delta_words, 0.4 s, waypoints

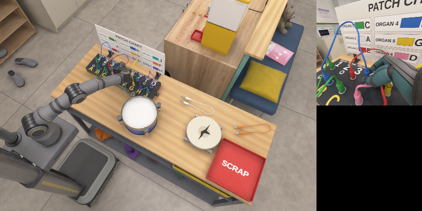R -288 1180 883, -67 68 30, 41 0 91, 1, tips 13 31 105, 13 51 106, 5 38 53. Base. Camera 1259, 0 89 45, 100 0 0

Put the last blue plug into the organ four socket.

R down 8 near 2 close 1t502515494i503484494m500500500 B500500500
